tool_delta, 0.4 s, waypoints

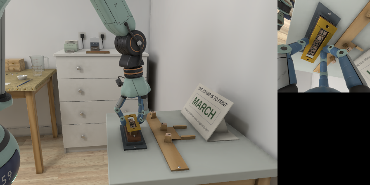R 5 287 657, 12 99 3, 98 -12 17, 25, tips 0 -50 146, 5 3 146, -5 3 146. Base. Camera 351, 1 28 96, 100 -2 0

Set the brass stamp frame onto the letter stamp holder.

R500499507501501500508t500523496i475486479m524486480
